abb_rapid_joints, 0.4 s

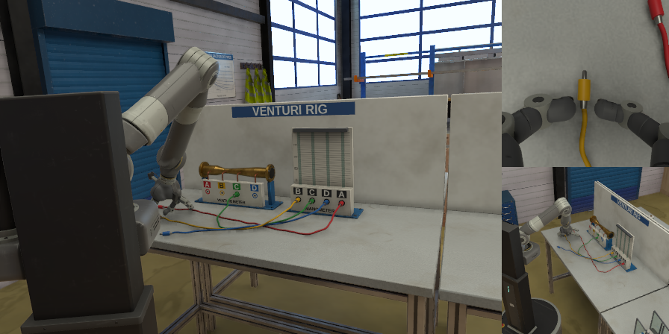R joints 51 51 48 117 125 -15 -97, 625 -5 18, 37 29 -88, 71 -70 6, 19, tips 0 -22 158, 30 125 157, 0 20 160, -30 125 157. Torso joints 786. Base. Camera -824 -316 479, 98 -4 -20, -5 -100 -6
MoveAbsJ [50.7,51.2,48.0,117.0,124.9,-15.5,-96.7], vmax, fine, tool0;
g_MoveTo 18.7;
Set_thumb [0.0,-22.2,157.9];
Set_index [30.3,124.7,156.8];
Set_middle [0.0,19.8,160.0];
Set_ring [-30.3,124.6,156.6];
Set_torso [786.5];
Set_base [0.0,0.0,0.0];

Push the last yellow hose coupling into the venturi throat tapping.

MoveAbsJ [48.7,52.3,45.7,116.1,122.9,-13.9,-95.8], vmax, fine, tool0;
g_MoveTo 7.7;
Set_thumb [0.0,-17.4,157.6];
Set_index [30.3,124.3,157.3];
Set_middle [0.0,12.3,160.1];
Set_ring [-30.3,124.0,157.1];
Set_base [0.1,0.0,0.0];
